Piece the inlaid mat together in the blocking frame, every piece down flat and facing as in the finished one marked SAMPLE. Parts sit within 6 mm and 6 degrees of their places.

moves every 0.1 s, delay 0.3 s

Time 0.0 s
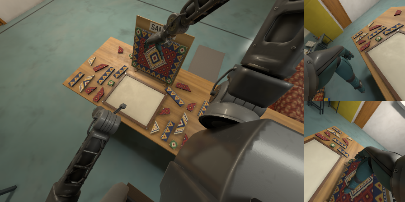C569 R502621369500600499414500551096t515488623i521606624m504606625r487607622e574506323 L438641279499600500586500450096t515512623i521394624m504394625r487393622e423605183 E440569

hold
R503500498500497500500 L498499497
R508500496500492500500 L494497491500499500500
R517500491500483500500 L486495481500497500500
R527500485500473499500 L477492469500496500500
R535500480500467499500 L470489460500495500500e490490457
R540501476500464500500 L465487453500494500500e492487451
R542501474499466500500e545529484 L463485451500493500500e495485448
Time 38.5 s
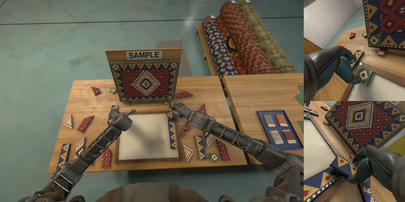C569 R536678294495600507459491591045t515516624i524576625m507576625r490543556e626615221 L437679290499600500590501456054t515488625i524419625m506419625r490460566e403642208 E500569

R456505490501517499500e447537500 L483510505500487500500
R470507493501511499500e461523501 L492508503500494500500
R481507496501507499500e475514500
R491506497
R497503500500501500500
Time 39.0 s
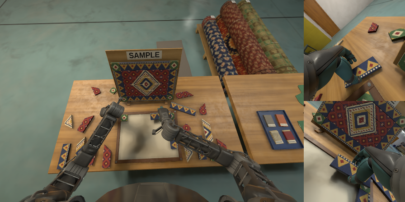C568 R510680288498599512493488599045t515516624i524576625m507576625r490543556e598638221 L424683294500600500599500489054t515488625i524419625m506419625r490460566e408643210 E500569

hold
hold
hold
R500503500 L501502496
R499506500500499501500 L502505494
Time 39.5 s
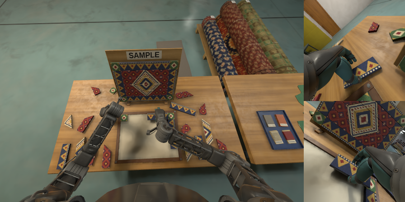C568 R509681288499599512496488599045t515516624i524576625m507576625r490543556e595640220 L424683294499600500599501489054t515488625i524419625m506419625r490460566e408643210 E500569

R499509499 L502508494
R500510500499500501500 L501510497
R500508501 L500510500
R501505501 L500509501
R502503501 L500506500
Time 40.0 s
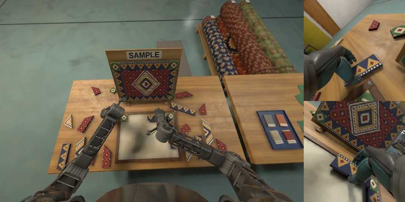C569 R508685288498599511495489599045t515516624i524576625m507576625r490543556e595640220 L424687292499600500599501489054t515488625i524419625m506419625r490460566e408644208 E500569

L500504500
R501501501
hold
hold
hold
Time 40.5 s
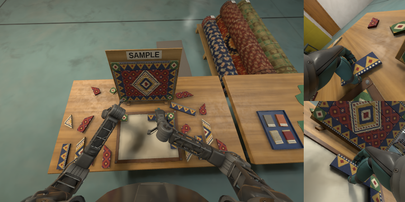C568 R509686289497599511495489599045t515516624i524576625m507576625r490543556e595640220 L424689292499600500599501489054t515488625i524419625m506419625r490460566e408644208 E500569

Rt500508499i500496499m500496499 Lt500495500i500505500m500505500
Rt500499500i500499500m500499500 L500501500
Rt500498500i500502500m500502500 Lt500495500i500505500m500505500
R500499500t500496500i500505500m500505500 Lt500499500i500501500m500501500
R500494500t500497500i500505500m500505500 Lt500494499i499503500m500503499r500500499
R501487500r500499502 Lt500488498i499505499m500505498r500500497
R503483501r500499505 Lt501485498i499507499m500506498
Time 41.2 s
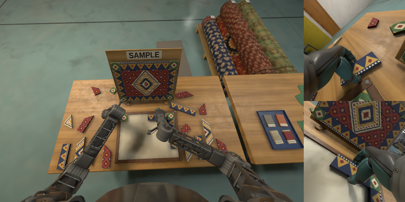C568 R509686289497599511495489599050t515513625i524578625m507578625r490543556e595640220 L424689292499600500599501489047t515485625i524423625m506423626r490460566e408644208 E500569

R506483502500501500500r500498506 L500498500r500500497
R512487504499503500500r500499506 L500489500t501485498i500508499m500508499r500500497
R518491506498505499500r500499505 L500480500
R523495509498505499500e512493502 L502477500500501500500r500499497e494497505
R525499509498506500500e514492501 L503480500500503500500
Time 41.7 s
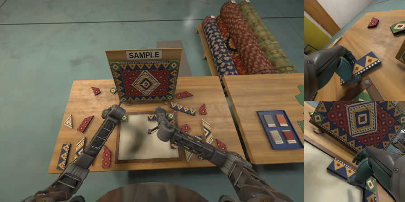C568 R511679289497599511496489599055t515511625i524581625m507582625r490541562e597639220 L424689292499600500599501489045t515483624i524423625m506423625r490460562e408644208 E500569

R526500509499506500500r500500501e514492499 L505485500500505500500r500499497
R526500508499506500500 L508491499499507500500
R526500509498506500500 L511495498499510499500
R526500509498506500500 L512498499500512499500r500499499
R526500509498506499500 L511500499500513499500
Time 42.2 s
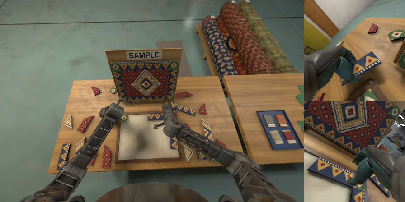C569 R525678294499600508508492599056t515511625i524581625m507582625r490540566e604635220 L427678292500600500598500482045t515483624i524424625m507424625r490459557e406643210 E500569

R526500509498506499500 L511501499500515499500
R526500509498506500500 L511500499500516499500
R526500509499506500500 L512499499500517499500
R527500509499506500500e512490500 L512500499499518499500
R526500509498506500500e512490501 L511500499499519499500
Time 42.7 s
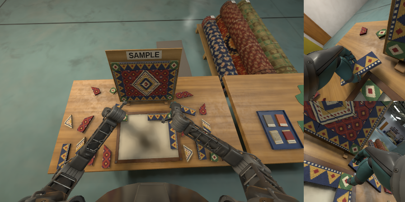C568 R537678298500600504517496598056t515511625i524581625m507582625r490540566e609632219 L432678292501600499592499460045t515483624i524424625m507424625r490458556e402641208 E500569

R526500510498506500500e510492500 L511500499499520499500
R525502509498506500500e509493499 L512500499500521499500
R522506507499505500500 L512500499500522499500
R518508506499504500500 L512500499499523499500
R512510504499503500500 L511500499499524499500
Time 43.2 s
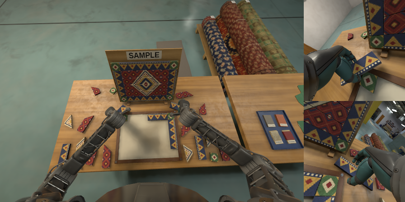C568 R551678303500600501528499596056t515511625i524581625m507582625r490540566e615627218 L438678291502600497573497432045t515483624i524424625m507424625r490458556e394637206 E500569

R507509502 L511499499500525499500e479484504
R503507500500501500500 L512499499499527499500
L511499500499528500500
L512500500499529500500
R500500500 L512500499499530499500
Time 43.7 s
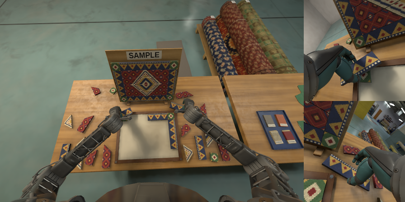C569 R558683305500600499533501594056t515511625i524581625m507582625r490540566e616627218 L445678290501600495536495407045t515483624i524424625m507424625r490458556e384630208 E500569

L512500499499531499500
L512499499499532499500
L512500499499533500500
L512500499499534500500
L512500499499535500500
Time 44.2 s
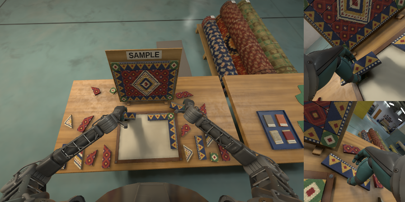C569 R558683305500600499534501594056t515511625i524581625m507582625r490540566e616627218 L451678290497600493482493402045t515483624i524424625m507424625r490458556e376621212 E500569

L512500499499537500500
L512500499499538500500
L513500499499539500500
L513500499499540500500
L512499499499541500500t502485498r500499499
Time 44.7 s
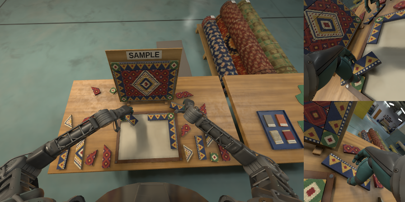C568 R558683305500600499534501594056t515511625i524581625m507582625r490540566e616627218 L458678289492600495422491438045t515483624i524424625m507424625r490458556e372614222 E500569

L512499499500542501500
L512500498500543501500
L513500498500545501500
L512500498500546501500
L512500499500547501500
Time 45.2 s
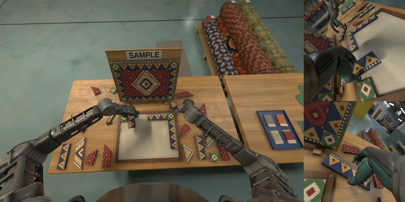C568 R558683305500600499534501594056t515511625i524581625m507582625r490540566e616627218 L463678288489599501401489500045t516483625i524424625m507424625r490457556e378614236 E500569

L512500498500548501500
L512501498500549501500
L511502498501548501500
L509504499501543500500
R500500500 L507505499500535500500
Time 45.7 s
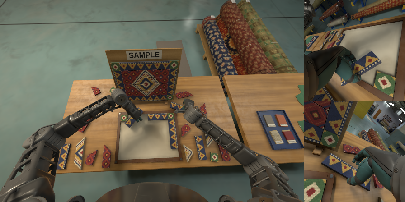C568 R558683305500600499534501594056t515511625i524581625m507582625r490540566e616627218 L470678288493599510442488581045t516483625i524424625m507424625r490457555e393617252 E500569

L504507499500524501500
L503507500500515501500
L501505500500507500500
L501502500
hold
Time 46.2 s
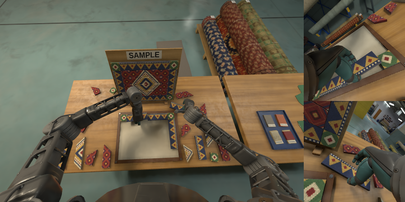C568 R558683305500600499534501594056t515511625i524581625m507582625r490540566e616627218 L474681287498599513493487599045t516483625i524424625m507424625r490457555e404617260 E500569

hold
L500500500
hold
R500501500
R500507500 L499503500
R500513500 L499506501499501499500
R500513500 L499509501
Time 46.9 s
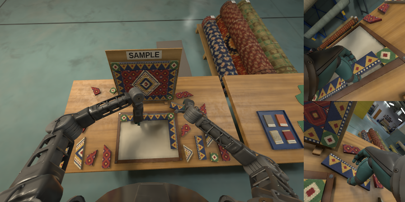C568 R558683305500600499534501594056t515511625i524581625m507582625r490540566e616627218 L474682287499599513496487599045t516483625i524424625m507424625r490457555e404617260 E500569

R500510500 L500510501
R500506501 L500508500t500485497
R500504501 L500505501
L500503502
R500500500 L500502502
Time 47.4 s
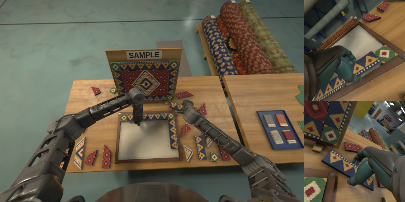C568 R558688305500600499534501594056t515511625i524581625m507582625r490540566e614628217 L474686288500599512497488599045t516483625i524424625m507424625r490457555e405618260 E500569

hold
hold
hold
Rt500505500i500495500m500495500 Lt500489498i499506499m499505498
R500501500 Lt500496500i500502500m500502500
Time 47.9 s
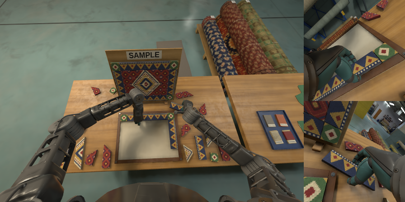C569 R558689305500600499534501594056t515511625i524581625m507582625r490540566e614628217 L474687288500599512497488599045t516483624i524424625m507424625r490457555e406618260 E500569

Rt500505500i500495500m500495500 Lt500501500i500499500m500499500
Rt500504500i500495500m500495500 L500499500t500503500i500497500m500497500
Rt500504500i500498500m500498500 L500493500t500504500i500495500m500495500
Rt501510499i499496500m500496499r500500497 L500487499
Rt501516497i499494499m499494498 L498484497500499500500m500497500r500501503
R500499499t501515498r500500497 L495484493499498500500r500501505
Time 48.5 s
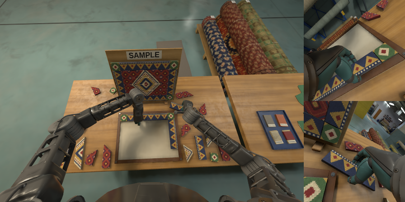C568 R558689305500600500534501594047t515515625i524576626m507576626r490540566e614628217 L474686288500599512497488599051t515487624i524421625m506421625r490457555e405618260 E500569

R502490498t501516497i500492498m500492498r500500497 L490486486499497500500r500501505
R503480497 L485491480499495500500r500501505e477494489
R497477495500497500500r500500497 L482496475499492500500r500501505
R487480493500493500500i499492499r500501497 L479499473498491500500r500501504
R471485488501486500500 L478500471498489500500r500501503
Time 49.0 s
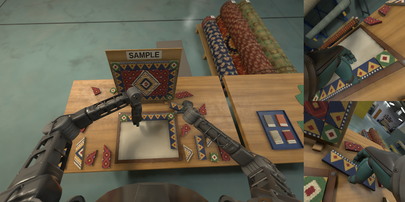C568 R559685304500600500534500594045t515516624i524576625m507576625r490540561e616627217 L470679283500599511492489599056t515489624i524418625m506418625r490458561e398616257 E500569

R458490482502479500500m499492498r500501497e500499504 L478500471498488500500
R448495477502474500500 L478500471498487500500
R444498475502471500500 L479500472498485499500
R441500474501470500500r500501499 L478500472498484499500
R441501473501470500500 L478500472499483500500
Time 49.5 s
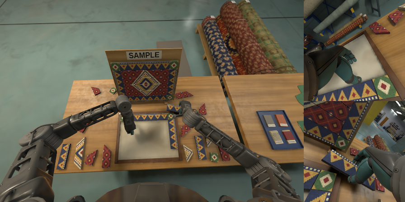C569 R545678298500600502510498599045t515517624i524576625m507576625r490541557e617626218 L460678269498600509475491596056t515489624i524418625m506418625r490460566e382613244 E500569

R441500473502470501500e486508512 L478500472499482500500
R441500474502470502500e484508516 L479500471498480499500
R442500474501470502500e481508519 L478500472498479499500
R441500474501470502500e477509521 L478500472499478499500
R441500474501470502500e474508524 L478500472499476499500
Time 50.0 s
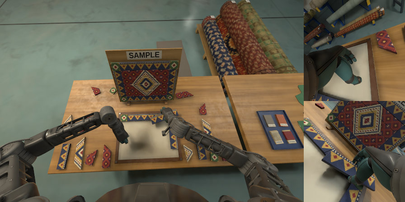C569 R514678284498600505457495590045t515517624i524576625m506576625r490542556e609631223 L448678254496600506446493584056t515489624i524418625m506418625r490460566e367602227 E500569

R442500474501470502500e471507527 L478500471499475498500
R442500475501471502500e467504529 L478500471499474498500
R442500475501471502500 L479500472499473498500
R441500474500470502500 L479501472499471498500
R443501475500471502500 L479503473499471498500
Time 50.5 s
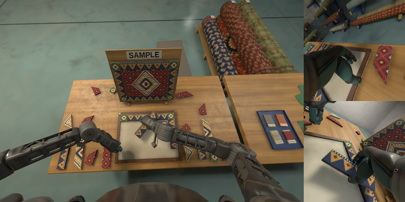C569 R480678269492600505413490549045t515517624i524576625m506576625r490542556e595635236 L436678237497600502413496549056t515489624i524418625m506418625r490460566e357579211 E500569

R450503479500475502500 L482505476500474499500
R461505483499480502500 L485508481500478499500
R474506489499486501500 L491510487500485499500
R484507494500492501500 L494511493500491500500
R493505498500496501500 L498507497500496500500
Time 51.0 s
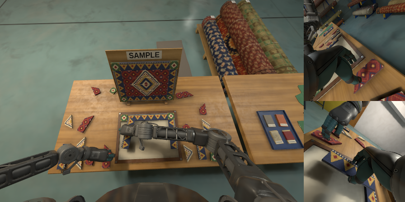C568 R454679257488599502401488506045t515517624i524576625m506576625r490542556e573634251 L426680225499600500400499507056t515489624i524418625m506418625r490460566e356559204 E500569

R499503499
R500500500
hold
hold
hold
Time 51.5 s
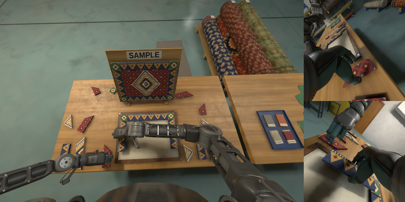C568 R448681255486599500401486495045t515517624i524576625m506576625r490542556e569633253 L424683222499600500400499494056t515489624i524418625m506418625r490460566e356560203 E500569

R501503500500500499500 L500507500
R501507499 L500513500501500500500
R501510499501500499500 L500514500
R501510499 L500510500
R500508500 L500506500
R499505501 L500504500
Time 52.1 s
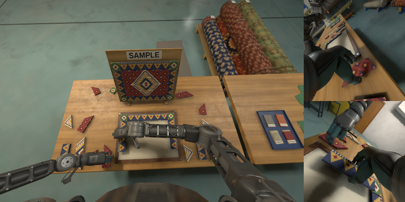C568 R449684254488599500401488495045t515517624i524576625m506576625r490542556e569633252 L424687222499600500400499495056t515489624i524418625m506418625r490460566e356564204 E500569

R499503502
R499502502
R499501501
hold
hold
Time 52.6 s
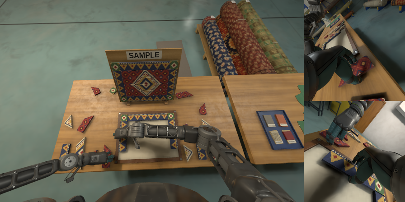C568 R448686255488599501401488495045t515517624i524576625m506576625r490542556e568634251 L424689222499600501400499495056t515489624i524418625m506418625r490460566e356566204 E500569

hold
Rt500508499i500496500m500496499 Lt500495500i499505500m500505500
Rt500501500i500499500m500499500 L500501500
Rt500498500i500502500m500502500 Lt500495500i500505500m500505500
R500499500t500496500i500504500m500504500 Lt499496500i500505500m500505500
R500494500t500496500i500505500m500505500 Lt500497500i500501500m500502500
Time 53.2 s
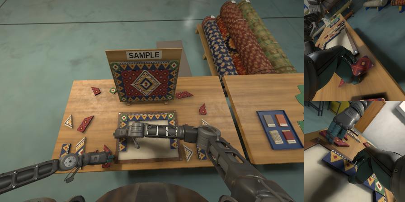C568 R448686255488599501401488495047t515515624i524577625m506577625r490542556e568634251 L424690222499600501400499495048t516485624i523422625m506422626r490460566e356566204 E500569

R501488501i500503500r500500501 Lt500491499i499503499m500503499r500500498
R506484504500502499500t500499500r500499505 Lt501486498i499506499m500505498r500500497
R513483508500504499500i500501500r500498506 L500498500t501486498m500506498r500500497
R526486515500508499500r500498506 L501489500t501485498i500508499m500508498r500500497
R539492521500512499500r500499505 L501480501r500500497
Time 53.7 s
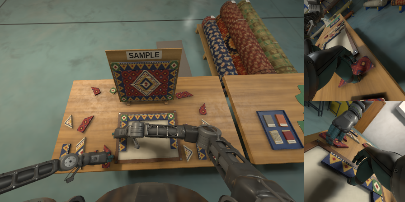C568 R450681256488599501401488497055t515511624i524581625m506582625r490542559e569633252 L424690222499600501400499495045t515484624i523423625m506423625r490460564e356566204 E500569

R549496525499515499500 L503478503500503500500r500500497
R555499525499517499500r500500502 L506481506500506501500i499508499r500500497
R558500524500517498500r500500501 L512486513500512501500
R559500522500517498500 L518490519500517502500r500499497
R559500521499517498500e546485480 L521495524500521503500
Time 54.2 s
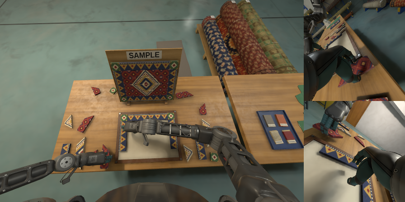C568 R473678268490600503403490522056t515511624i524582625m506582625r490540565e588631248 L426680224498600501400498501045t515484624i524424625m507424625r490460559e356559204 E500569

R560500521499518498500e544482479 L523499527501523503500
R560500521499517498500e541480478 L524500529501524503500r500499499
R559500522500517499500e537478478 L524500528501524503500
R558501523500517499500 L523500528502524504500
R558500525499517498500 L523500527502524503500
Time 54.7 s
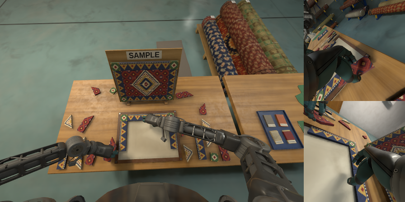C568 R502678278494600503413493548056t515511624i524582625m506582625r490540566e612623236 L436678236495600503407494536045t515484624i524424625m507424625r490458556e356576209 E500569

R557500528499517498500 L523500527502524503500
R555500532499518499500 L523500527502524503500e524542534
R552500536499518499500 L524500527502524503500e527536537
R549500540499517499500 L523500527502524502500
R544499545499517499500 L523500527503524502500
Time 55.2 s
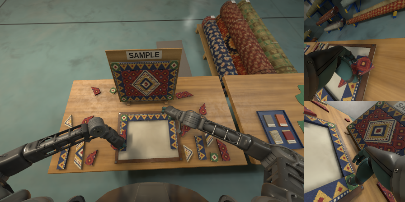C569 R535678294498600503435496576056t515511624i524582625m506582625r490540566e626611227 L449678252492599510435487575045t515484624i524424625m507424625r490458556e365601223 E500569

R540500548499518499500 L523500527503524502500
R535501551499518500500 L523501527503524501500
R530503554499517500500 L522501527503523501500
R521505548499514499500 L519503523503520501500
R514507540499512499500e484509521 L515504518502517501500
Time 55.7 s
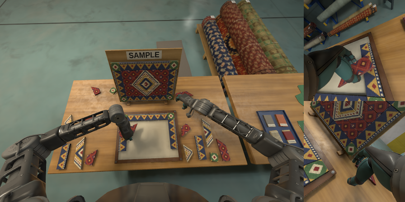C569 R555678316499600501459499591056t515511624i524582625m506582625r490540566e627608230 L461679265495598517470482594045t515484624i524424625m507424625r490458556e382615241 E500569

R508510527500508499500 L510506512502511500500
R505511516500505500500 L506506507501507500500t502485498r500499500
R502508506 L502504503
L501502501
hold
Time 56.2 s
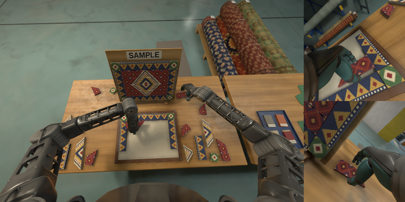C568 R562683334500600499477501597056t515511624i524582625m506582625r490540566e620613239 L468681274499598521496479598045t515484624i524424625m507424625r490458556e393618251 E500569

hold
hold
R499506500 L501503500501500500500
R499512501501500499500 L503506500501500501500
R499514500 L503509499
R500511500 L501510499
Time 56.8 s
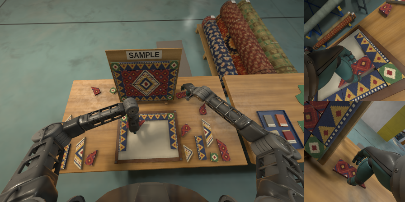C568 R562684335500600499477501597056t515511624i524582625m506582625r490540566e619613239 L468682275499598522496478598045t516484625i524424625m507424625r490457556e393618251 E500569

R500507500 L500509500
R500504500 L500505501501500500500
L499503502
L499501502
L499501502
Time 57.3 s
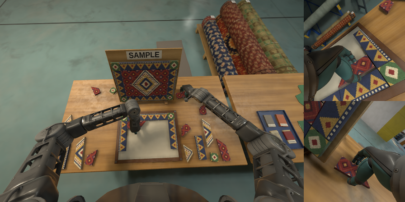C569 R562689335500600500477500597056t515511624i524582625m506582625r490540566e617615239 L469686274498598522497478598045t516484625i524424625m507424625r490457556e395619251 E500569

hold
hold
hold
Rt500505500i500495500m500495500 Lt500492499i500504500m500503500
R500501500 Lt499500500i500501500m500501500
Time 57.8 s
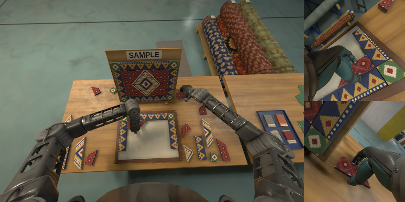C568 R562689335500600500477500597055t515511624i524582625m506582625r490540566e617615239 L469687275498597523497477597045t516484625i524424625m507424625r490457556e395619251 E500569

Rt500505500i500495500m500495500 Lt500502500i500498500m500498500
Rt500504500i500495500m500495500 L500499500t500504500i500496500m500496500
Ri500498500m500498500 L500493500t501504500i500495500m500495500
Rt501509499i499497500m500497499r500501498 L499487500t500503500r500500501
Rt501515498i499495499m500495498r500500497 L496484503500498500500r500502505
R500499500i499494499m500494498r500500497 L492485507499496501500t499500500r500501505
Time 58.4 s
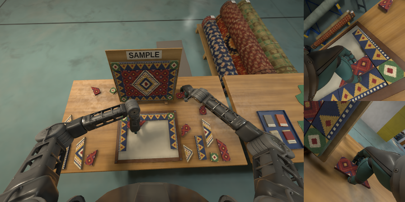C568 R562689335500600500477500597047t515515625i524577626m506577626r490540566e617616239 L469685275498597523497477597054t516488625i524419626m507419626r490457556e395619251 E500569

R500490501t501515498i500492499m500492499r500500497 L484488513499492500500r500501505
R500479500r500500497 L477492519499488500500r500501505
R500476497500499500500m499492498r500500497 L469496523498485500500
R500480492499497500500r500501497 L466499525498484499500r500501503
R502486485499495499500 L464500524498483499500
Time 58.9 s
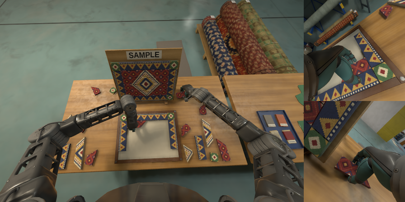C568 R562685335500600500477500597045t515517624i524576625m507576626r490540561e619614239 L462679280495598521486478597056t515489625i524418626m507418625r490459563e390615250 E500569

R502490479498492499500m500493498r500501498 L463500522498483500500
R502496472498489500500 L463500521498483500500
R501499470498486500500r500501498 L462500520499483499500
R499500468497484499500 L460500518499483499500
R496500469497482499500 L459500516498483499500
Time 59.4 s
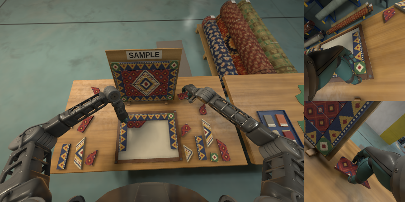C568 R563678324501600498464502593045t515516625i524576625m506576625r490542557e625608234 L441678293491598515454483587056t515489625i524418626m507418625r490460566e381610246 E500569

R494500469498481499500 L459500514499483499500
R492500470498479499500 L458500511499483499500
R489500470497477499500 L457500509499483499500
R485500472498476499500 L457500508499483498500e488488490
R482500474498474499500 L457500505499484498500
